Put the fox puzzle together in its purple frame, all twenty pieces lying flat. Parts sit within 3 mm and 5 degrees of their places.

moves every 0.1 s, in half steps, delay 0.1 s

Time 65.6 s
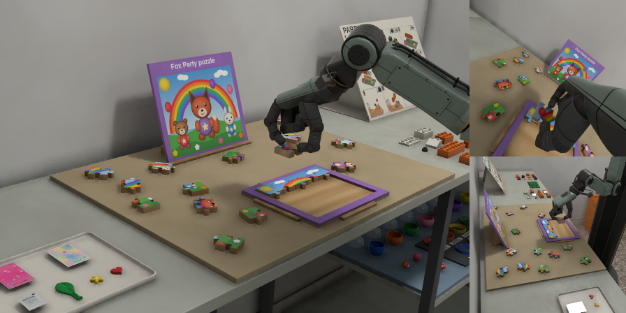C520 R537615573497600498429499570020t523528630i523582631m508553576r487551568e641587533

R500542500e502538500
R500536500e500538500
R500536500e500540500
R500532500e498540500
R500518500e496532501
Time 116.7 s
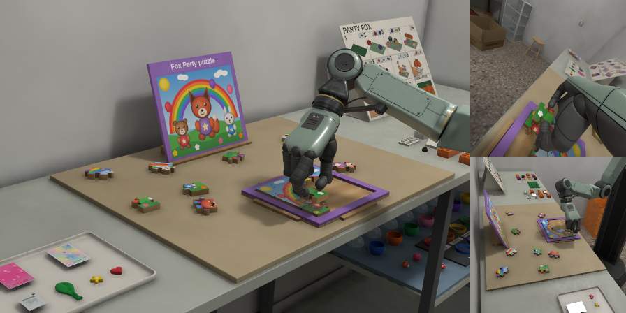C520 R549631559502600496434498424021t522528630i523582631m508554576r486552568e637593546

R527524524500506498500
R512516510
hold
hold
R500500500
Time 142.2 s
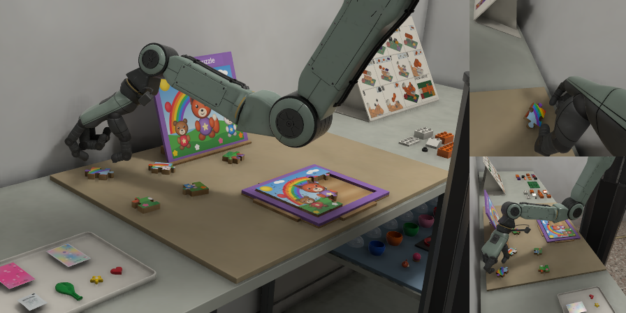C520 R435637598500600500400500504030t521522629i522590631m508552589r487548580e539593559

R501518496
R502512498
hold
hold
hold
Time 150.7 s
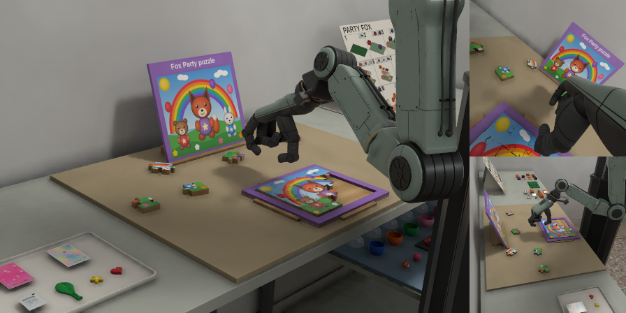C520 R526630600498600497422500563030t522522629i522590631m508552589r487548580e586598510

R412494507504494499500
R420494506504494499500
R438492505
R464494502502498502500
R486498502
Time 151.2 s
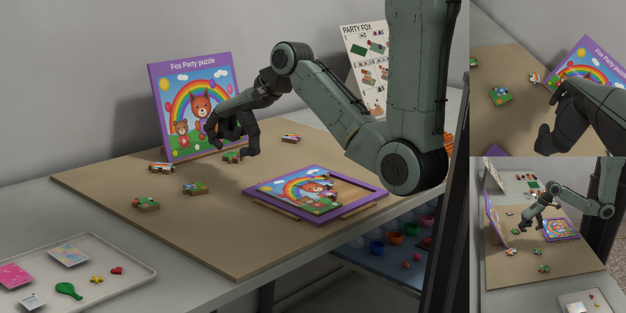C520 R506628602500600500420500560030t522522629i522590631m508552589r487548580e585602526

hold
R502500500
hold
B499500497
B497500488
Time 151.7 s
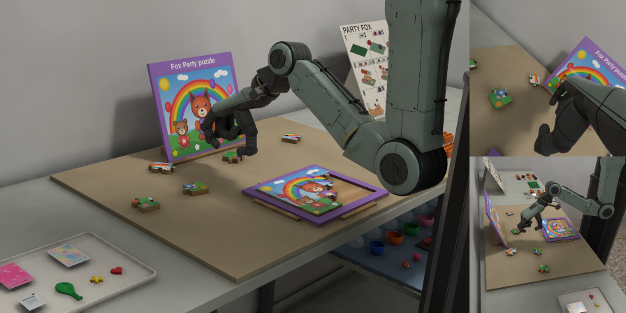C520 R506628602499600500420499560030t522522629i522590631m508552589r487548580e585602527

B495500477
R502500502 B492500468
B490500459
B488501452
B487501445
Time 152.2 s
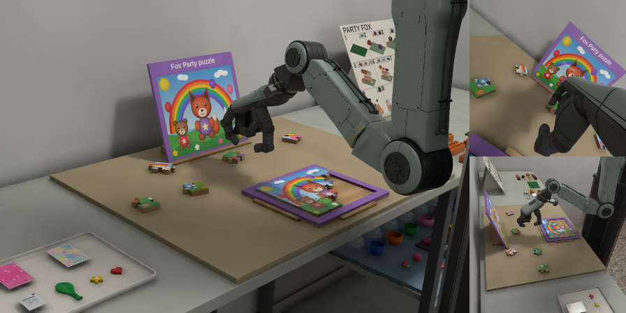C520 R518628612499600500427499568030t522522629i522590631m508552589r487548580e587602527

B486501442
B485501439
B484501438
B485501439
B486501442
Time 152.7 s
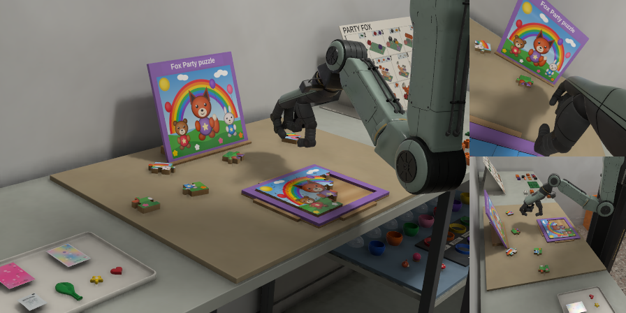C520 R546628626499600500445499583030t522522629i522590631m508552589r487548580e594602527

R500500500 B487501446
B488501452
B490500460
B492500469
R498500500 B494500478
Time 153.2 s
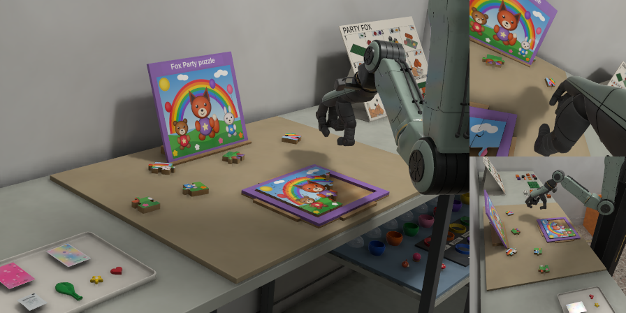C520 R570628632499600501461499592030t522522629i522590631m508552589r487548580e599602526

B497500488
R496500501 B504500497
B515500500
B527500500
B534500500
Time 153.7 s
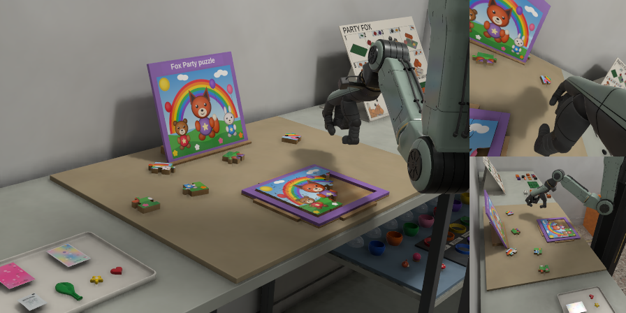C520 R571628635499600501464499593030t522522629i522590631m508552589r487548580e598602528

R496502503 B531500500
B519500499
hold
hold
hold
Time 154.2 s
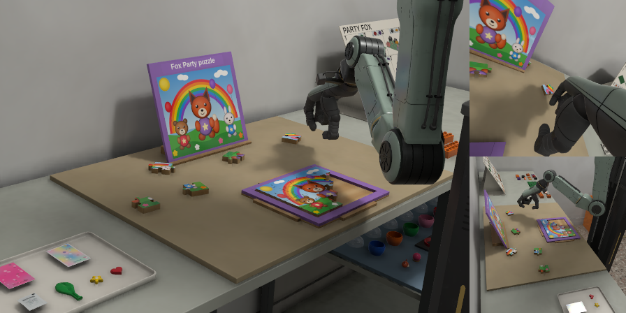C520 R562628642500600501464499593030t522522629i522590631m508552589r487548580e588602536

hold
hold
hold
hold
hold
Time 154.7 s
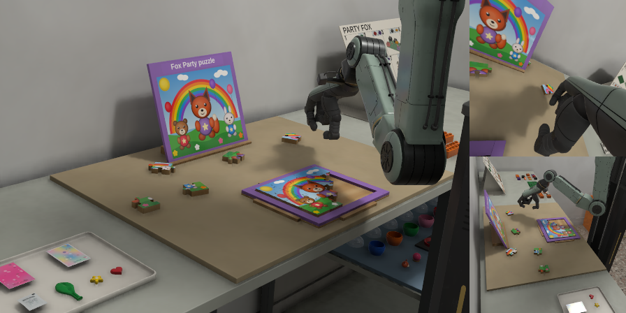C520 R562628642499600501464499593030t522522629i522590631m508552589r487548580e588602536

hold
hold
R488502514497488505500
R479502530494476511500
R469504546491466518500
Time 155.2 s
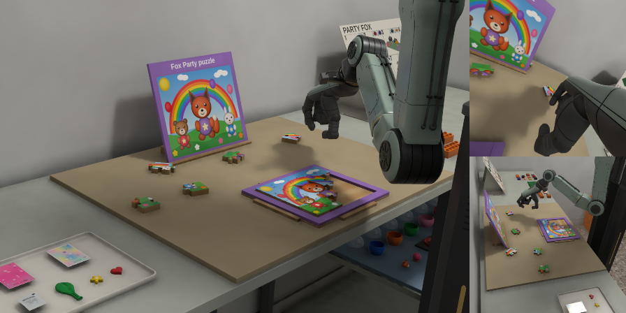C520 R560628644497600499458499591030t522522629i522590631m508552589r487548580e588602538

R459504558488456522500
R456504563483454521500
R458504562483454519500
R461502556483458517500
R464502549484464515500
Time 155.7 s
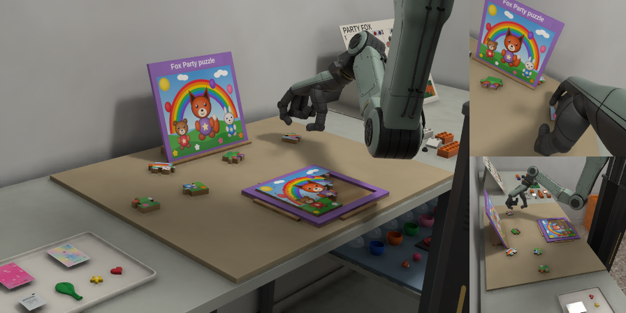C520 R548630659483597481425500566030t522522629i522590631m508552589r487548580e586601568

R465502545486466513500
R467502542486470511500
R472502537487474506500
R473502533489476506500
R475502533489476506500
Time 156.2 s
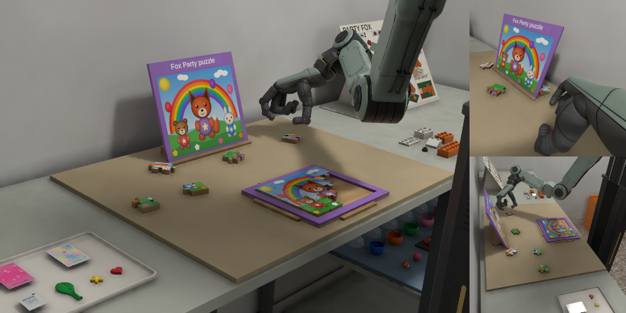C520 R540631670483591462409500541030t522522629i522590631m508552589r487548580e584592596

R468504528489478504500
R457506520490482504500
R449508513492484503500
R447508511494484501500
R435512499496490501500
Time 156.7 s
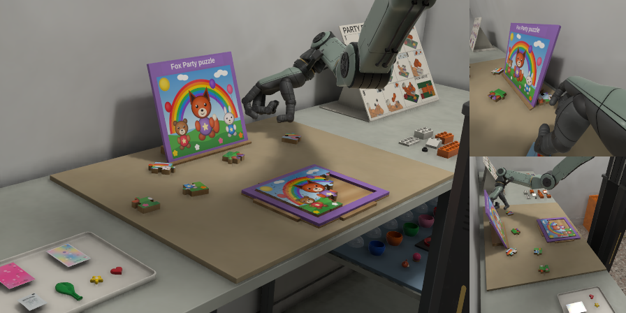C520 R529632675488585449402499522030t522522629i522590631m508552589r487548580e579578616

R416516484498496500500
R424524481
R449528485
R476520492
R494508499
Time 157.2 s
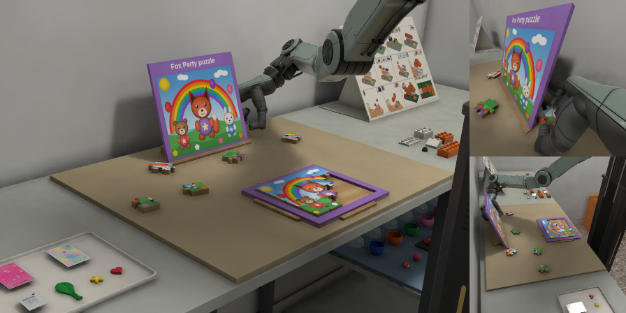C520 R512637672490584447402500518030t522522629i522590631m508552589r487548580e569572620

hold
hold
Rt499499501i499501501
Rt497497506i498504506
hold
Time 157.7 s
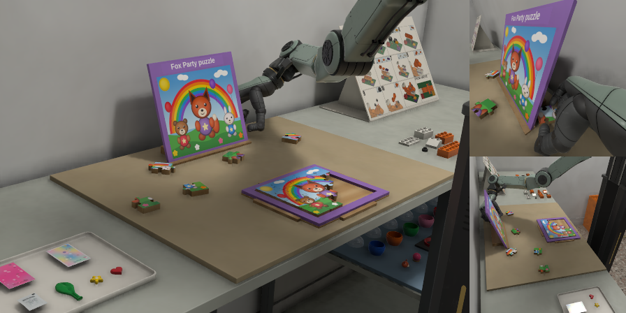C520 R511638672489585448402499519031t521521630i521591632m508552589r487548580e569573620

hold
Rt500499502i500500501
R492502499
R480506501
R480512501t501500500
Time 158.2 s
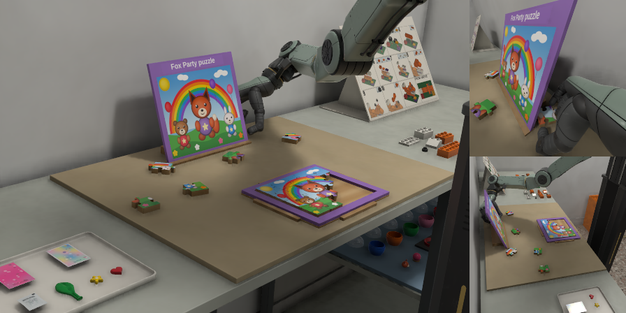C520 R510639672489584448402499519036t520519636i520594637m508552589r487548580e568572620

R490518502
R500516500
hold
Rt499499500
hold
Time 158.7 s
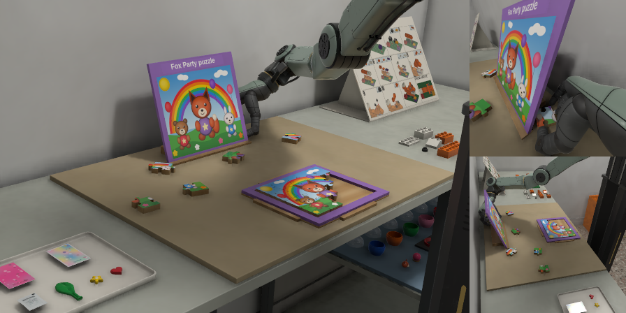C520 R508641672489584448402499519035t521519635i520595637m508552589r487548580e566569622

Rt499500499i500498499
Rt500504493i501495493
Rt501505493
Rt501504496i501496496
Rt501503499i501496499
Rt500498502i501496500
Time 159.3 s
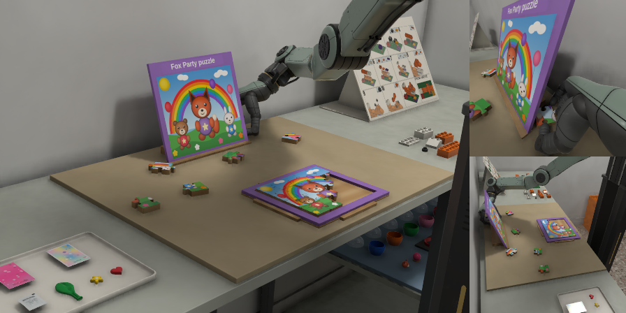C520 R508642672489584448402499519028t522524629i522589631m508552589r487548580e567570622

Rt499500502i500497499
Rt499502501i500497499m500500498r500501498
Rt500505497i500497499m500500497r500500497
Rt501505497m500500496r500500497
Rr500501497
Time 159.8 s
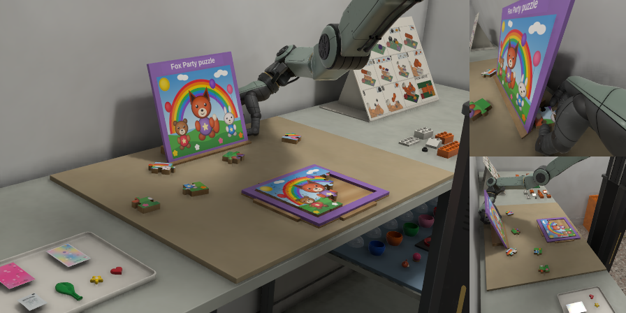C520 R508642672489585448402499519027t521523630i522586630m508553587r487548577e567570622

R498500500m500500498r500501498
hold
hold
R503498506
R511494514
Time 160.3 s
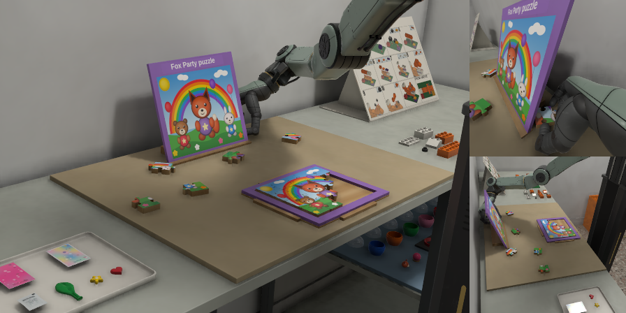C520 R508641673489584448402499518026t521524629i522587630m508553584r487549575e567569622

R522488522t501504499i500496500
R531484525t501503499i501496499m500500499r500500499
R541478525t501504499i501495499m500500498r500500498
R535480516t500500501i500499501m500500506r500499505
Rt500502501i500497501
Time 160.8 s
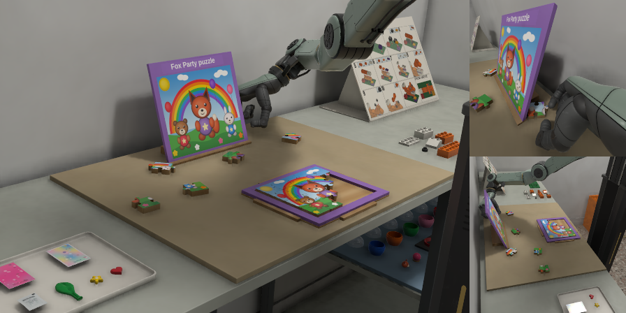C520 R516637679489585448402499519016t523531627i523579629m508553583r487549574e570565627

R502498500500498500500t499503501i500497501
Rt500504500i501496500
Rt500504500i501495500
R500500500t500504500i500495500
Ri500496500
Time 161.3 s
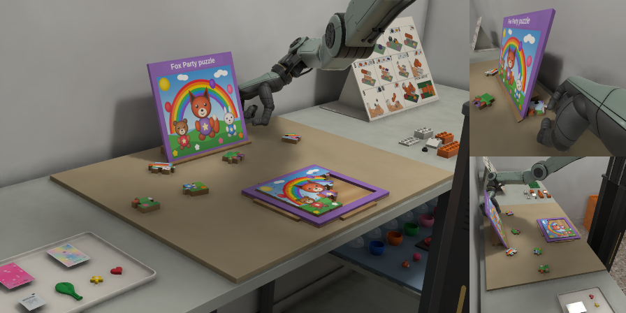C520 R517637679489585448402499518011t522534628i524575630m508553590r487548580e571564628

Rt500503500i500496500
Rt500503500i501495500
Rt500503500
Rt500503500i501495500
Rt500504500i500495500
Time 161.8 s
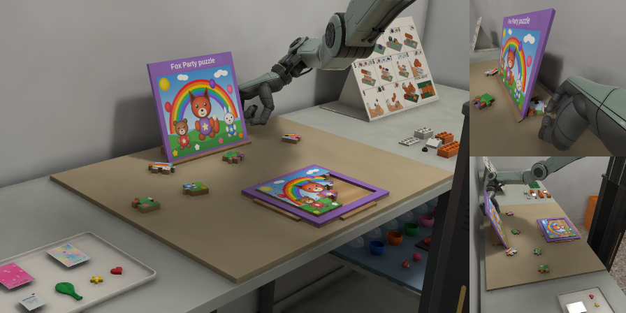C520 R517637679490585448402499518001t522540629i525568630m508553590r487548580e571564628

Rt500504500i500495500
Rt500501500i499506500
R495492495504500499500t500496500i499510500
R490484490508500499500t500492500i499513500
R489482484511498496500t500490501i499511500
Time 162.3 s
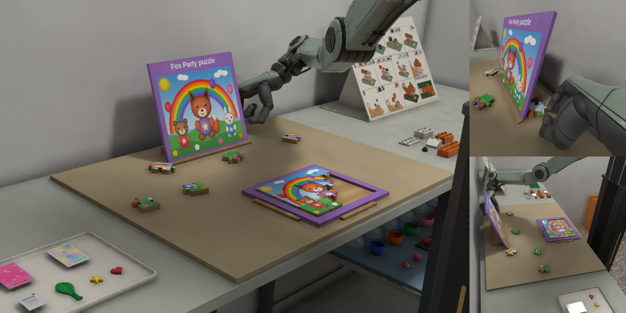C520 R517636679490585449402499518000t522542629i524570630m508553590r487548580e571566626

R486494480513498496500t500489501i499511500
R482514477516498497500t499489501i498511500
R487520482512498498500t499490499i498509500
R495510493t500494499i499506500
R498502498
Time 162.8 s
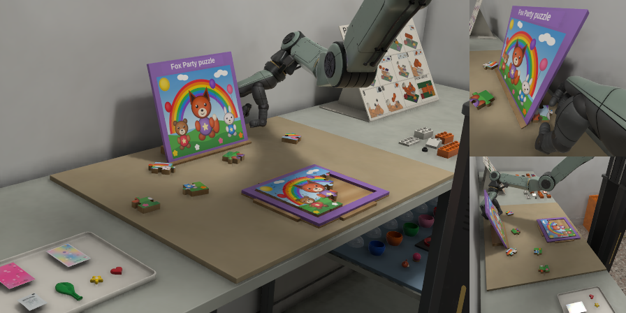C520 R513637674493591460401500517028t522524629i522589631m508553590r487548580e570578614

Rt500499500
Rt500499501i500500501
Rt499498503i499502504
hold
Rt499498503
hold
R493504493
R481512485
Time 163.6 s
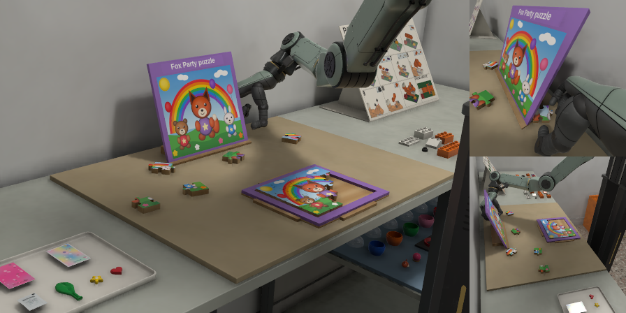C520 R513637674493591460401500516033t521520633i521592635m508553590r487548580e570578614

R479520483
R486524488
R495520495
hold
hold
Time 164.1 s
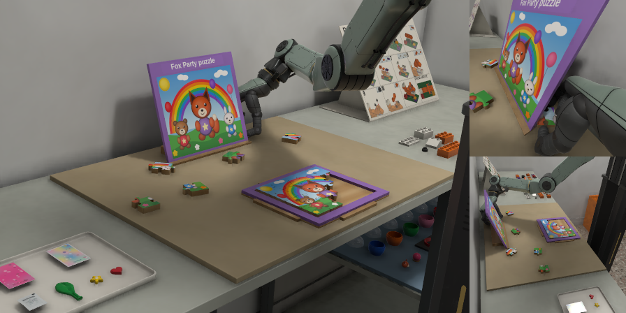C520 R509642671493591460401500516034t521520633i521592635m508553590r487548580e568579612

R500500500
Rt500501499i500500499
Rt501505496i501496496
Rt501505496i501495496
Rt501504497i501496497
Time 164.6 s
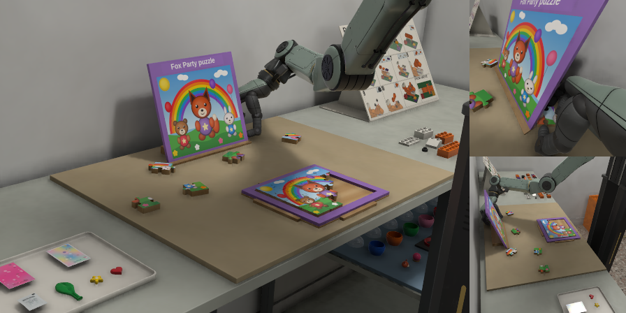C520 R509642671493591460401500516031t521522632i521591633m508553590r487548580e568579612

Ri500497499
Rt500501500i500495500
Rt500501500
Ri500500499
Rt500504499i500499499m500500498r500500498
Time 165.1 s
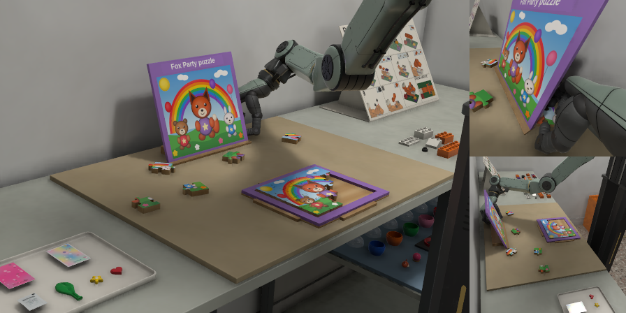C520 R509642671493591460401500516024t522525629i522585630m508553590r487548580e568579612

Rt500505499i500497499m500500496r500500497
Rt501505499r500500496
Rt501505499i501495499m500500496r500500496
Rm500500496r500500497
Rm500500496r500500497
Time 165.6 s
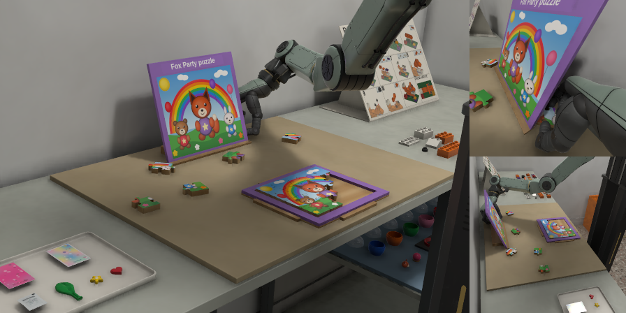C520 R509642671493591460401500516022t522527629i523584630m508553585r487548575e568579612

R501498506t500506498m500500496r500501497
R507494517m500500496r500501497
R520486531m500500496r500501497
R538474540
R559464534m500501497r500501498
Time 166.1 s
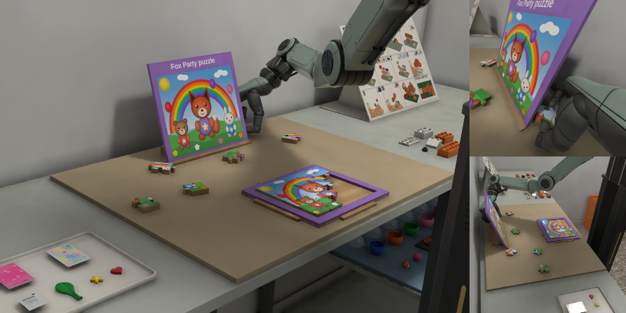C520 R511640675493591460401500516021t523528629i523584630m508553579r487549570e569576616

R579454523
R568462504504506497500i501494498r500501498
R538482483508514497500t500507498i501493498r500501499
R515494471508518497500t500508498i501492498
R509496468508518497500t500509497i501491497
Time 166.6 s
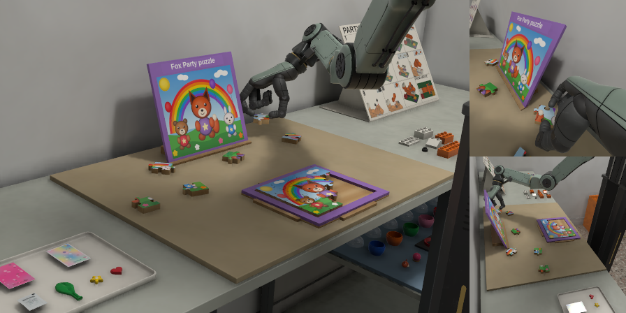C520 R527631679492593463402500522021t523528629i523584630m508554576r487551568e576580613

R511498470510518496500t500510497i501490496
R513498469510518496500t500511496i502489495
R511496461510522496500
R512496453513528494500t500512496i502488496
R511496449515530491500
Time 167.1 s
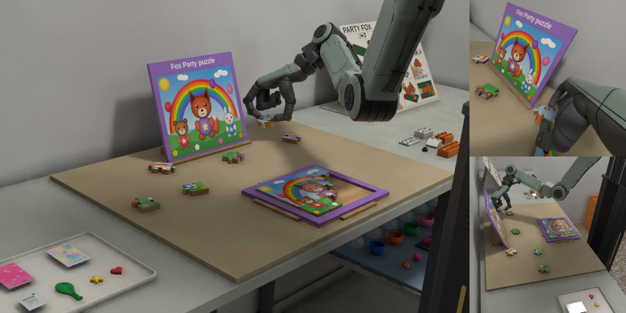C520 R530630671489596474409500540021t523528629i523583630m508554576r487551568e580592594

R511496447515532491500
R514498441514536489500
R513498437516540487500
R497496436514538485500
R476496435512534486500
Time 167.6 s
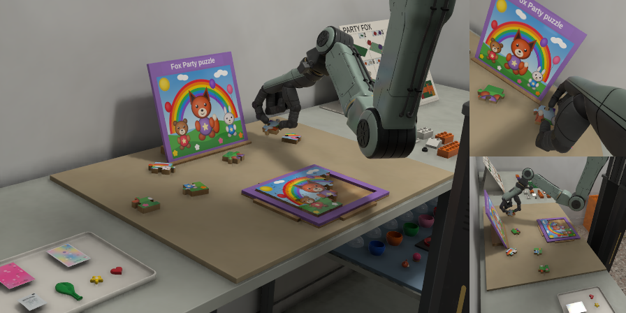C520 R534629656493599493428500569021t522528629i523583631m508554576r487551568e583602564

R462498446510524488500
R452500468505510495500
R459500487
R481500495
Rt500510497i501490496
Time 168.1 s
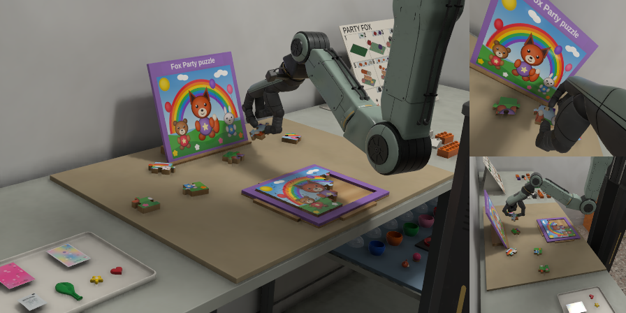C520 R525628645500600501442499581021t522528629i523583631m508554576r487551568e585603552

Rt500507498i501493497r500501499
R500500500t500506498i501494497
B498500503
Ri501494498 B491500513
B481500526
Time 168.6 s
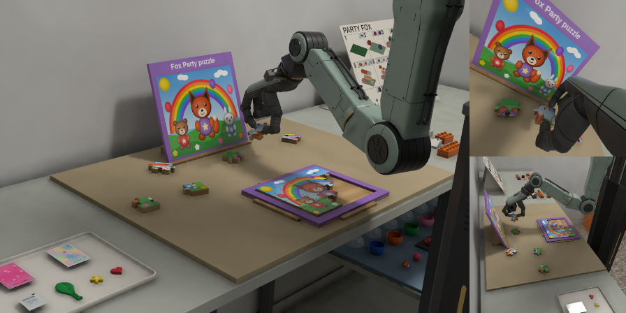C520 R524629644500600500441500581021t522528629i523583630m508554576r487552567e585603552

B472499538
R503496493 B466499547
B461498553
B459498557
B459498555
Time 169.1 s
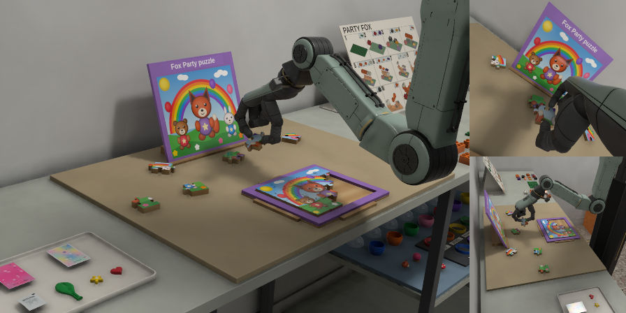C520 R522628622500600500430500571021t522528629i523583631m508554576r487552567e596603540

B462498550
B467499544
B475499533
B484499522
B492500509
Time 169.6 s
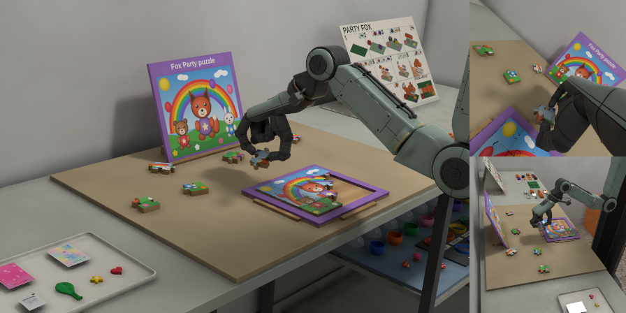C520 R524628595499600500418499557021t522528629i523583631m508554576r487552567e612603528

R499502504 B491500500
B479500499
B466500499
B460500499
B461500500
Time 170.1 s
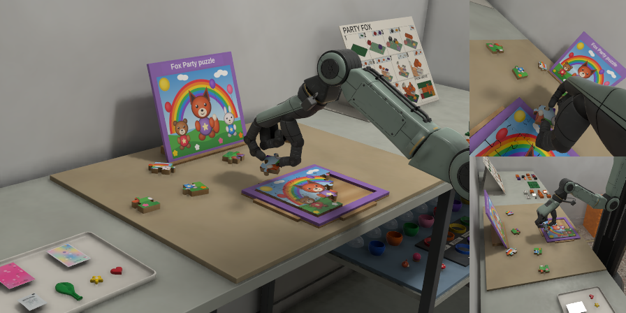C520 R532629591500600500417500556021t522528629i523583631m508554576r487552567e621603525

B469500500
B483500500
hold
hold
hold
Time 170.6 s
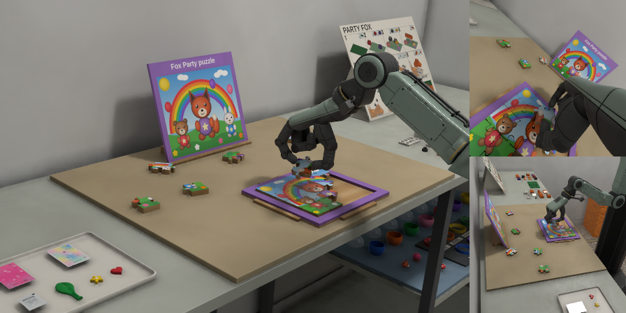C520 R546628586499600500417499556021t522528629i523583631m508554576r487552567e634603520

hold
R506498499498502500500
R514502502493508505500
R529508505486516511500
R548510508479526518500
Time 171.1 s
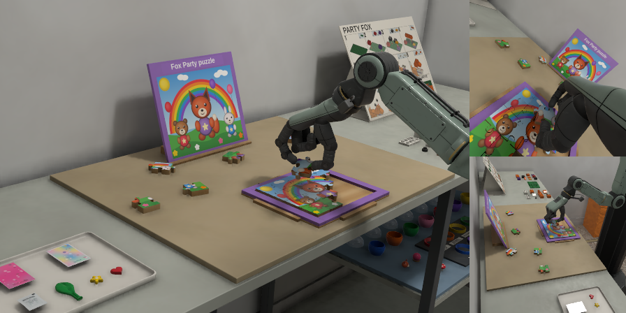C520 R547629586498600498419500558021t522528629i523583631m508554576r487552567e635603520

R562512507476534525500
R566514507474534527500
R562518505476532527500i501493497r500500501
R545524504483526519500t500507498
R527528501492516512500t500508497i502491496
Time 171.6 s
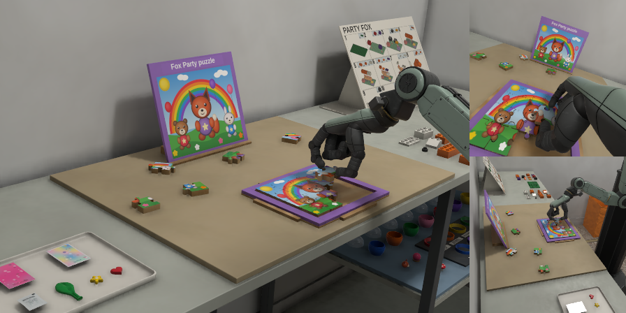C520 R561632587472594480439499579021t522528629i523583630m508554576r487552567e643602507

R512518500497508505500t500507498i502492497
R504506499t500506498i501493497
Ri501494498
hold
Ri501494498
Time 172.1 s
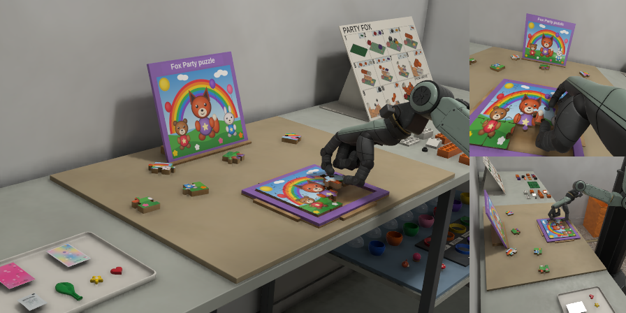C520 R565636587465591478445499584021t522528629i523583630m508554576r487552568e645601502

R500502500502494500500
R500504502502492500500
R500504502500494498500
R500502502500494498500
R500504500
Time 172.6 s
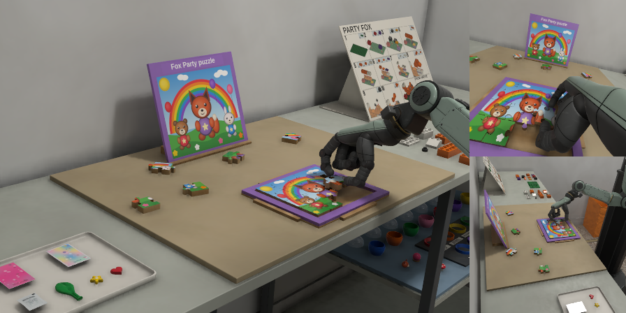C520 R565636587467592477442499581021t522528629i523583630m508554576r487552568e644601503

R500506500
R500506500
R500506500
R500506500
R500506500
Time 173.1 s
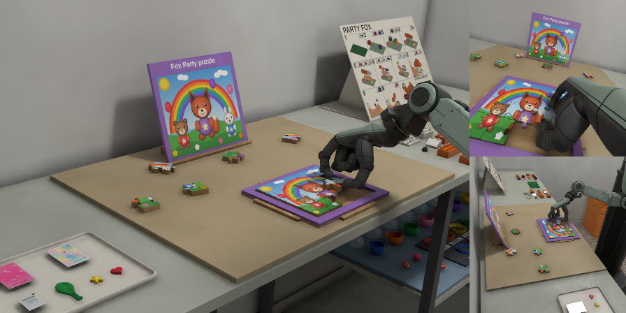C520 R565638587468592477440499580021t522528629i523583630m508554576r487552568e644601504

Rt500508498i501493498
Rt500509497i501492497
Rt500510497i501491497
Rt500511496i501490496
R500504498t500512496i501489496
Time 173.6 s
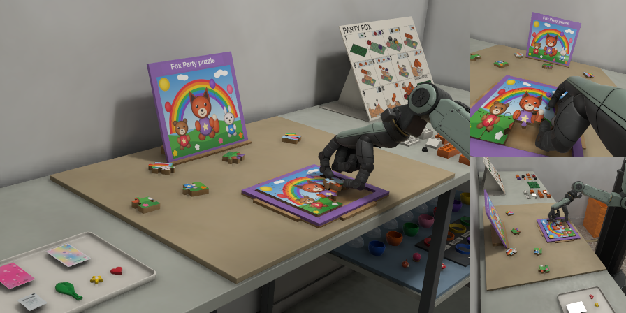C520 R565638588468592477440499580021t523528629i523583630m508554576r487552568e644601503

R500500498
R500496500
R500492500t500511497i502490497
R500490500t500507498i501493498r500500499
R500492498507494495500t500506498i501494498
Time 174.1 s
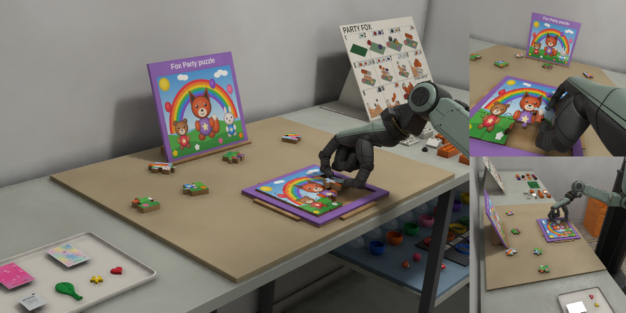C520 R565637587468592477440499580021t522528629i523583630m508554576r487552568e644601504

R498494498512490488500
hold
R498498500502498498500
hold
hold
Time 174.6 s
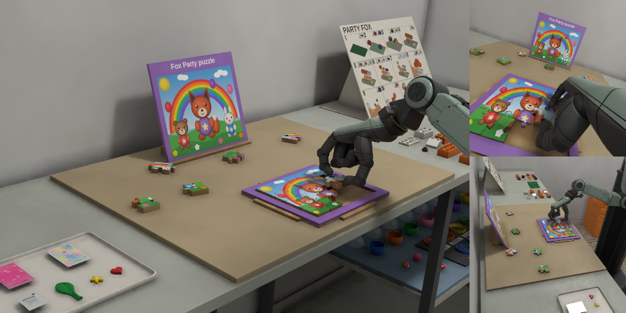C520 R565636587474595481437499578021t522528630i523583630m508554576r487552567e644602505

R500500498508498497500
R500500498515498495500
R500500498516500497500
R500500498510500498500
R500504500
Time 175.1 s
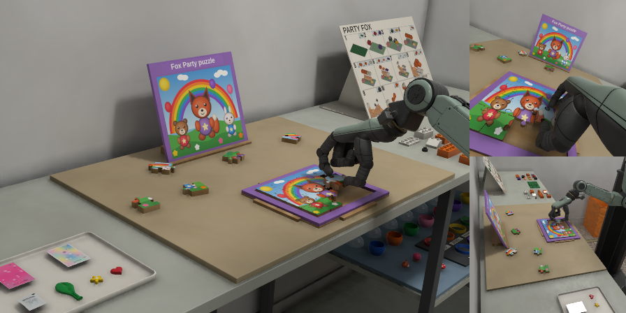C520 R565636587477597489436494577021t522528630i523583630m508554576r487552567e646601502

R500506500502500500500
R500506500
R500506500
hold
hold
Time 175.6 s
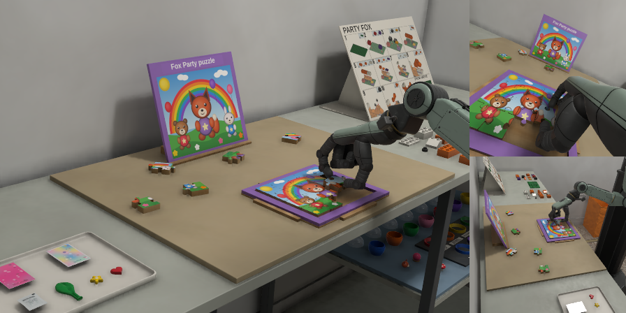C520 R565637587477597491436492576021t522528630i523583630m508554576r487552567e647601502

R500500498
R502500498500502500500
R502500498498502500500
R500502500496500499500
R498504502492500499500
